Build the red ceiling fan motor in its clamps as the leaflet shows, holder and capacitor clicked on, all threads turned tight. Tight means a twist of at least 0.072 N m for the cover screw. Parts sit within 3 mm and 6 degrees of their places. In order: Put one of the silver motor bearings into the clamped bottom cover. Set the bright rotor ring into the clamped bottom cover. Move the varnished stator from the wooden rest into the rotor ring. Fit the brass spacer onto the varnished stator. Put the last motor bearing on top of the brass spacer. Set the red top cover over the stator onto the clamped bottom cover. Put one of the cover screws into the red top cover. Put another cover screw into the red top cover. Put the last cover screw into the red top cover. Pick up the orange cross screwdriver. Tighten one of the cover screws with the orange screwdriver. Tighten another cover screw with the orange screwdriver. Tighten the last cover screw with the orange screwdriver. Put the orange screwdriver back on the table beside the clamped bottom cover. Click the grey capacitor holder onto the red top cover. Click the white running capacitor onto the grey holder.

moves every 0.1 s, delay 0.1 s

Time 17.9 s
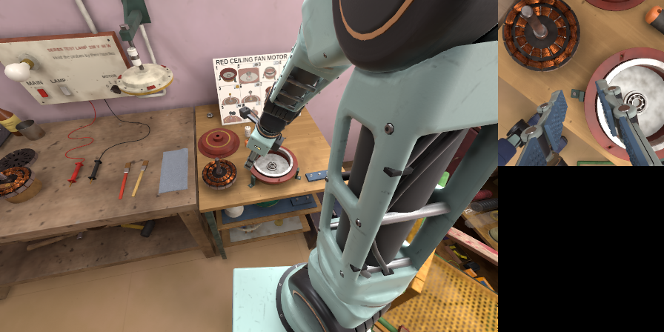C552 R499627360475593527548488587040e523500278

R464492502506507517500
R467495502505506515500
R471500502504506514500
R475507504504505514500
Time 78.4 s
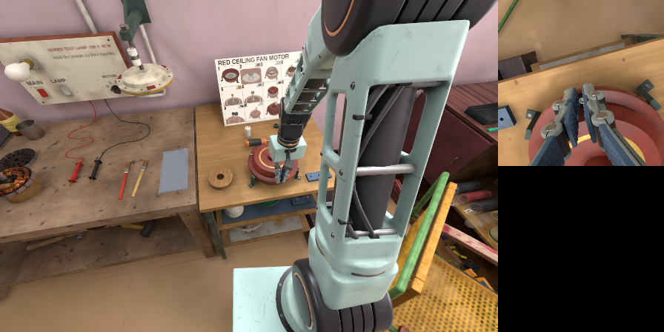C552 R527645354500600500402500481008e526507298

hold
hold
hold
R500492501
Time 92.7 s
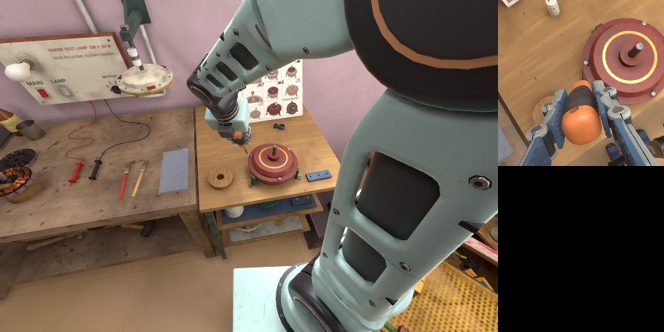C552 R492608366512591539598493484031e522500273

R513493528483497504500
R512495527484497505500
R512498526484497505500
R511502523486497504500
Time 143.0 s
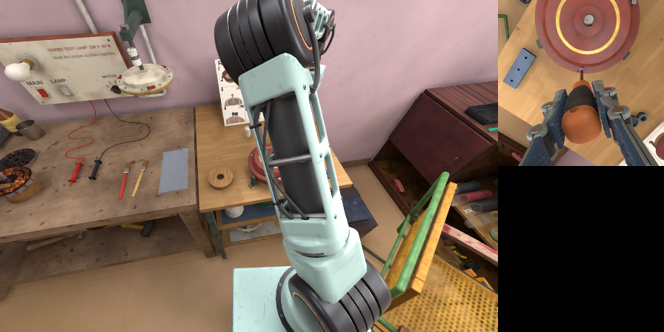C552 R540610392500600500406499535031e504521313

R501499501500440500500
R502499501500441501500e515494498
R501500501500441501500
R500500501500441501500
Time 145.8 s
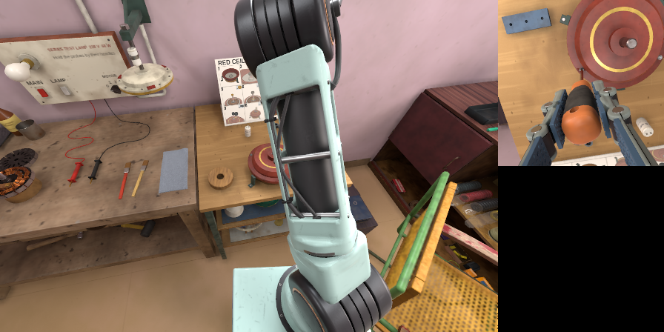C552 R540612392499600500402499481031e509520313

R498503500500557499500e480511504
R498503501500558500500
R498502501500558499500
R498502501500557499500e481514505
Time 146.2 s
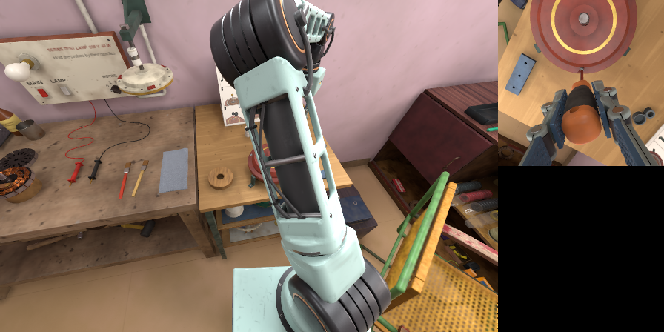C552 R540612392500600500421499561031e502524315

R498502501500558499500
R498502502500557499500
R498502502500558499500e484517507
R499502502500558500500
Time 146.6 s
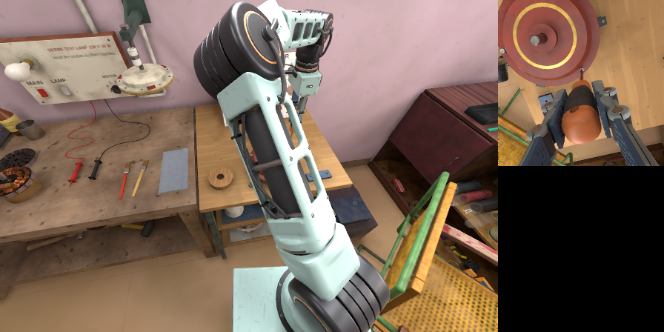C552 R539612392500600500492500600031e495529317

R499502502500558500500
R499502502500557499500e487518507
R499502502500557499500
R499502502500544499500
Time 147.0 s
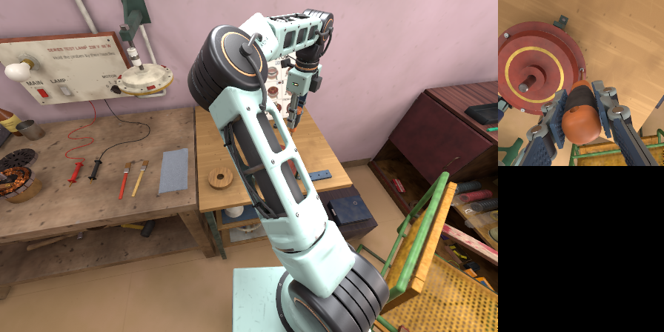C552 R539612392500600500570500571031e490536320

R499502501500522500500
hold
R499502500501501500500
hold
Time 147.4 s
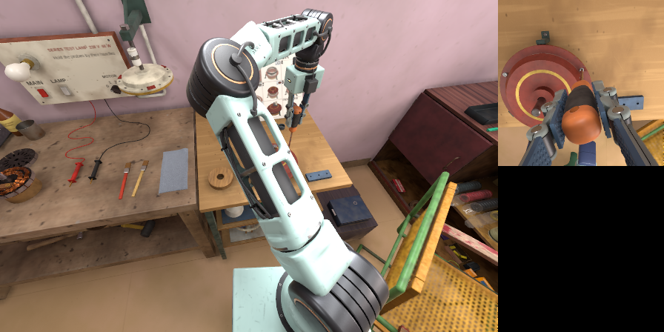C552 R539612393500600499592500539031e489539321

hold
R499497501
R499493501500497500500e500500500
R499493500500478500500e503495498
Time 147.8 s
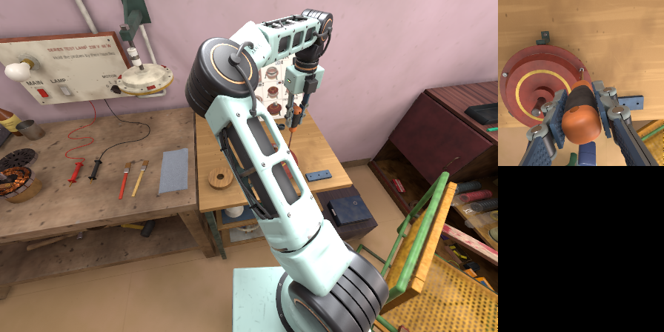C552 R539612392500600500592500539031e488539321

R499497499500457500500e507488495
R500499499500447501500
R500500499500446501500e510484493
R501500499501445500500
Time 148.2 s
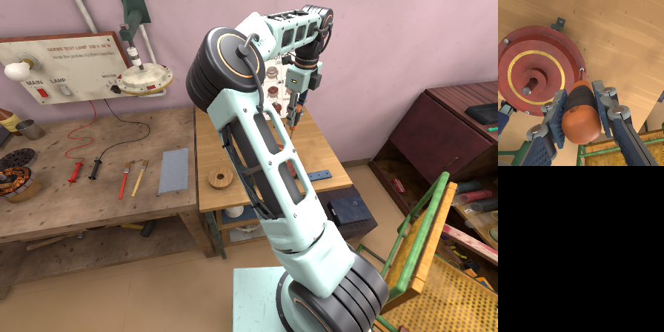C552 R539610392500600500560500580031e491535319

R501500498500444500500
R501499498500445500500e512487494
R500499499500445500500
R500500499500445500500
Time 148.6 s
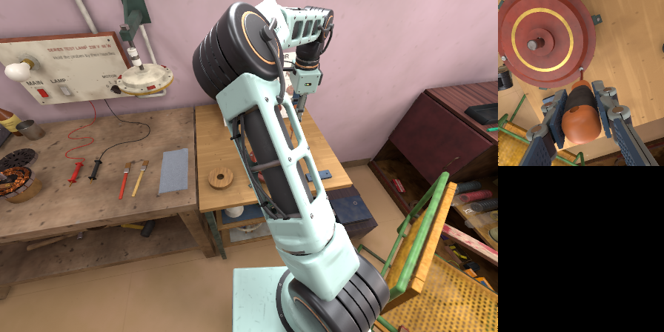C552 R539610392500600500482500598031e496528316

R501500499500445501500
R502500500500445501500e515490496
R501500500500445501500
R501500500500445500500
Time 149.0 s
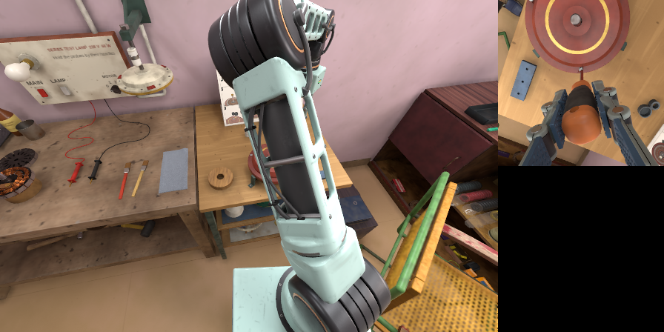C552 R540610392500600500415500553031e502523313

R501499500500445500500
R501499500500445501500e513493498
R501500501500449501500
R500500501500467500500
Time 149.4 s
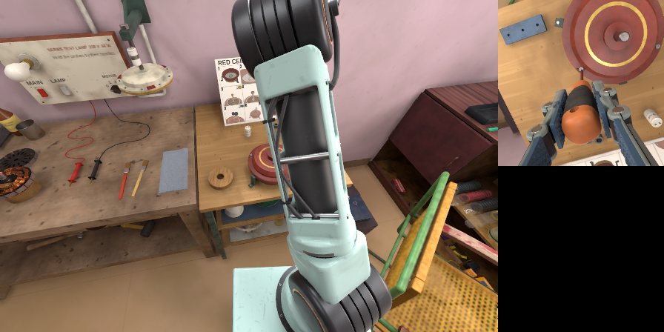C552 R540610392500600500403500474031e509519312

hold
hold
hold
R500504500500500500500
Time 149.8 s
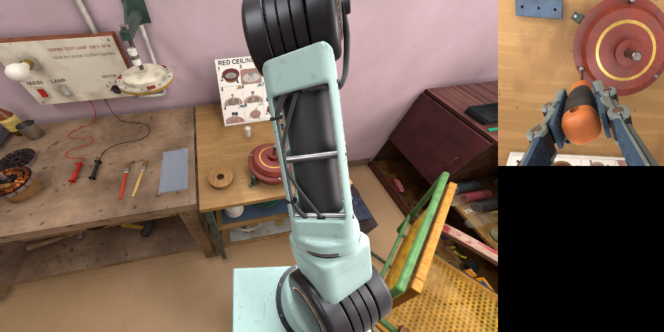C552 R540610392500600500415500448031e511518312

R500508500500504500500
R500506499500524500500
R499503499500545500500
R498502499500555499500e482509503
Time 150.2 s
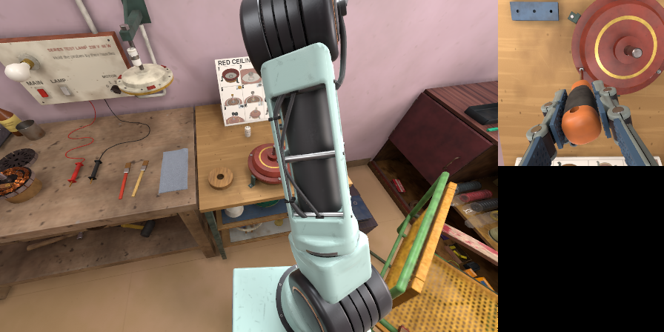C552 R540612392500600500408500461031e510519312

R498502500500558499500
R498502500500558499500
R499502500500558500500e482512505
R499502500500558500500
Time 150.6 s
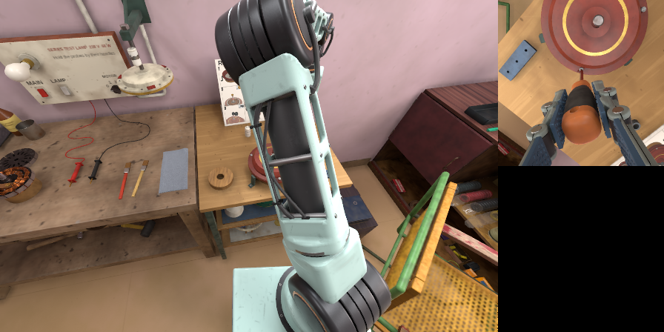C552 R540612392500600500409500542031e503522314

R498502501500559500500
R498502501500559499500e483516506
R498502502500558499500
R498502502500558499500
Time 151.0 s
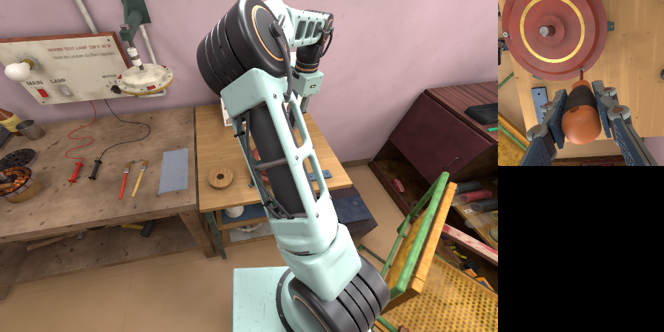C552 R539612392500600500473500596031e496528316

R499501502500556500500e486516507
R500500500500486500500
hold
hold
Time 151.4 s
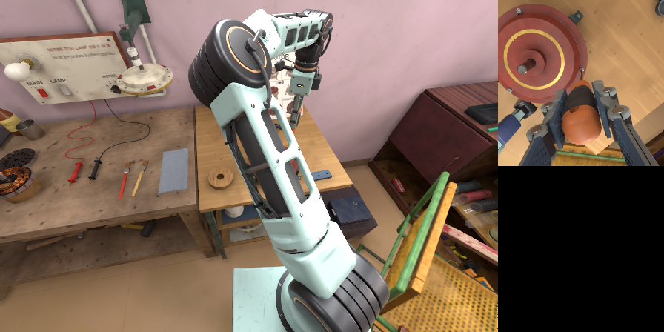C552 R539612392501600499519501598031e493532318

hold
hold
R500494500
R500487499500496500500
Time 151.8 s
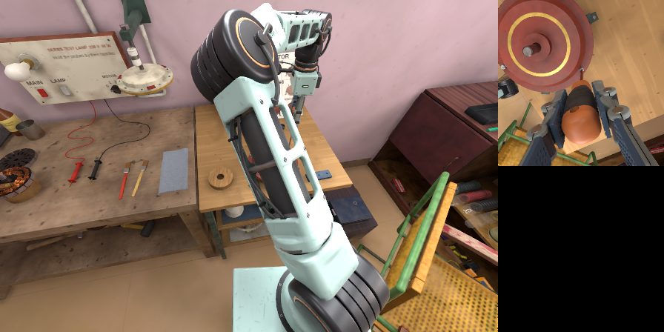C552 R539612392501600499502501600031e494530317

R500480496500478500500
R499474492500458501500
R497483488500448501500e513479482
R496489487499447501500e511480480
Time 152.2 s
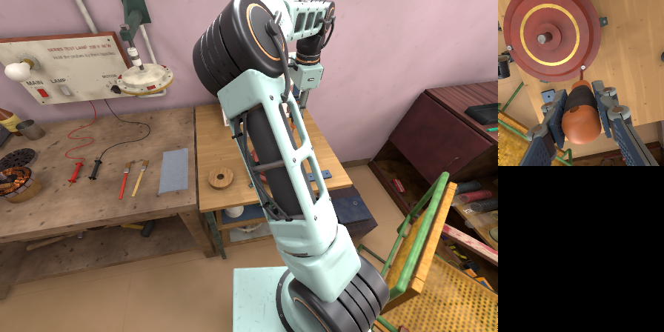C552 R539605391501600500471500596031e497525314

R495491484499447500500e512480479
R495492483500447501500e514479478
R495493483500447501500e515480478
R495494483499448500500
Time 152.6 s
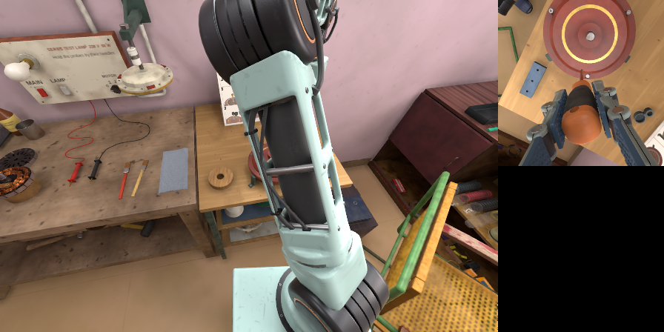C552 R537601384501600500411500545031e503516304

R495495483499447500500
R495496483499447501500
R496497483500447501500
R495497483500447501500e515488480
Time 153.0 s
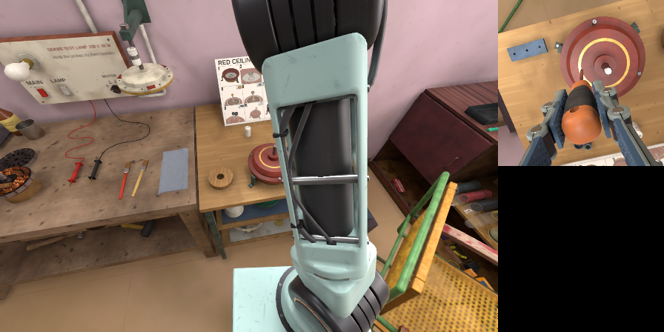C552 R535599378501600500402501478031e511508295

R494498483500447500500e513491482
R493499483499447500500e514492482
R494500483499448500500e515492483
R494500483499448501500e514493484
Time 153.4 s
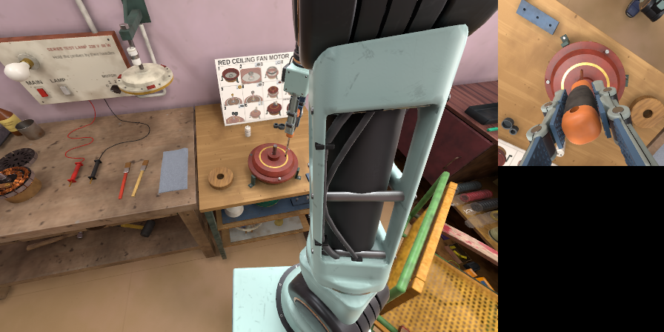C552 R532598369501600500456501410031e517503286

R494502483499447501500e512494484
R494503484500447501500e511495485
R494505484500447501500
R493507484499447501500
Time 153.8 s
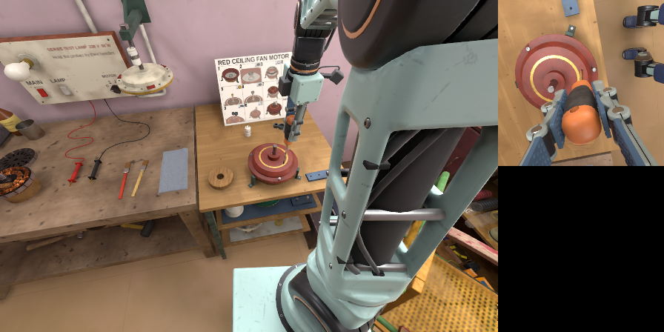C552 R530599362500600500533500406031e523501279

R494510487499447501500
R495513489500450501500
R498515494500464501500
R499516497500479500500
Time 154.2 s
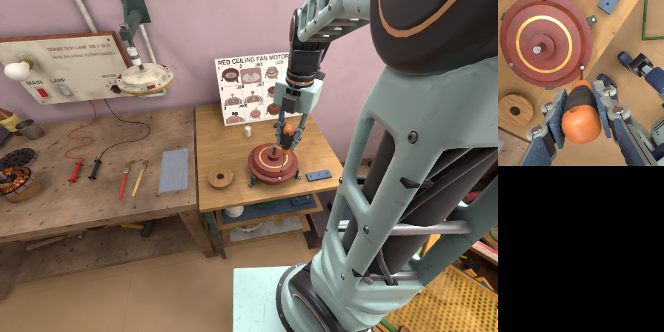C552 R527603356500600500590500456031e526500275

R499511500500491500500
hold
hold
R501499499500500500500
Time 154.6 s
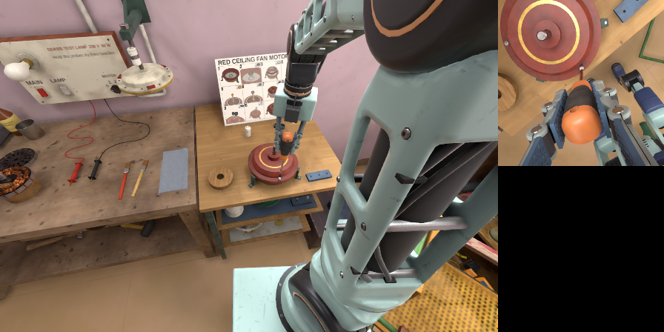C552 R527608356500600500596500474031e525500276

R500500500
R500502500
R500504500
R500507500
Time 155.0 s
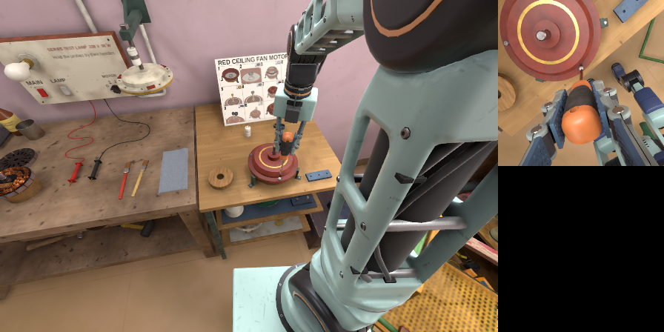C552 R527608356500600500597500474031e525500277

R500508500
R500507501500513500500
R500503500500537499500
R500503499500554499500
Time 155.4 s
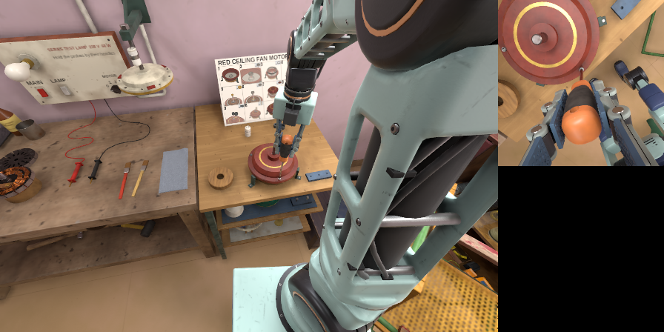C552 R527610356499600500592500460031e524500278

R501503499500559499500
R501504499500560499500e494501500
R500504499500561499500e492501500
R500504498500560499500
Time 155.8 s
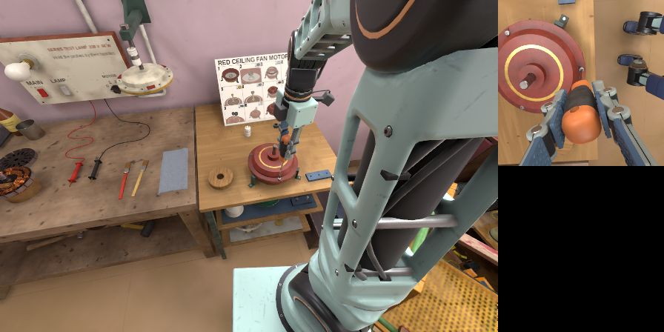C552 R527610356500600500528500404031e523500278

R500504498500561499500
R500503499500560500500
R499503499499560500500
R499503499499561500500
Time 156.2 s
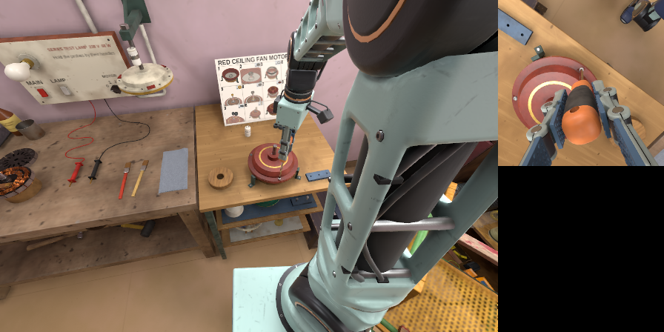C552 R527611355500600501453501412031e522500277

R498503499500560499500e491501501
R498503499500561499500
R498503499500560500500
R499503500500560500500e489502501
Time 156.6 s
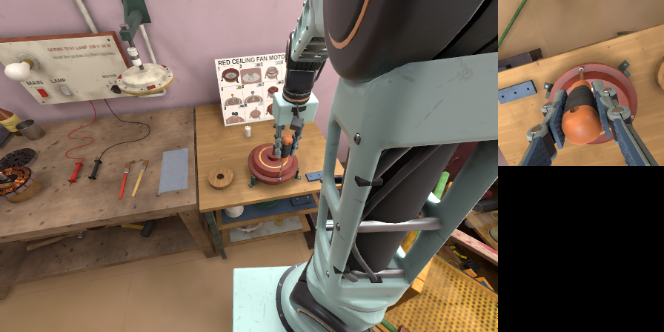C552 R527611355501600500400501493031e519501277

R499503500500561500500
R498503501500560500500
R498503501500560500500e482505503
R498503501500561500500
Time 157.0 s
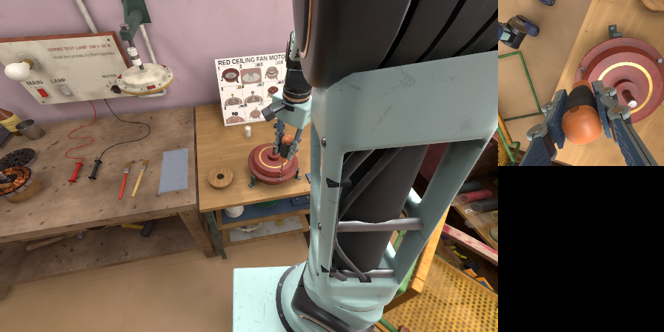C552 R526611355500600500432500573031e515501277

R498503501500561499500
R499503501500560499500e472509504
R499503501500561500500
R499500501500548499500
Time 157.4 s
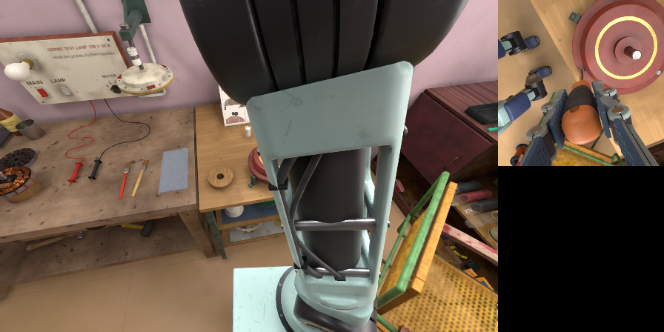C552 R526611355500600500515500599031e505504279

R499495500500523499500
R499492500500493500500
R500494499500464501500
R501499499500447501500
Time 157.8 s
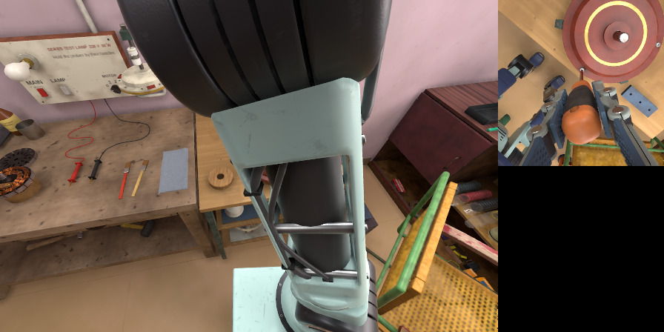C552 R526609355500600500532500595031e500506278

R501500499500441501500e526491497
R500499499500441500500
R500500499500441500500
R501500500500441501500
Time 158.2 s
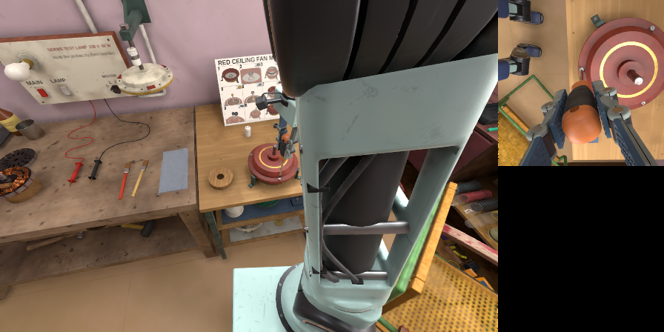C552 R526609355500600500448500585031e512502276

R501500500500441501500
R501499500500441501500
R501500499500441500500
R501500500500441501500
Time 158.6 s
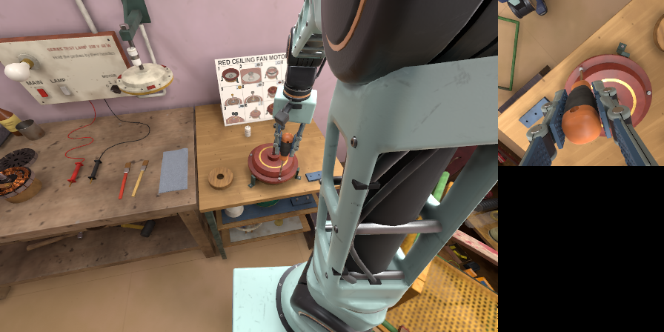C552 R527609355500600500401500514031e519500276

R501500500500441501500e503500500
R501499501500441501500
R500500500500440500500
R501500501500441500500
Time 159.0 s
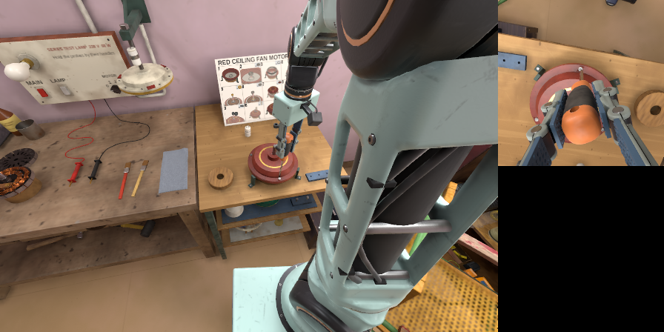C552 R527609355500600500426500432031e521500276

R501500501500440501500
R500499501500440501500
R500499501501440501500
R500500501501441500500
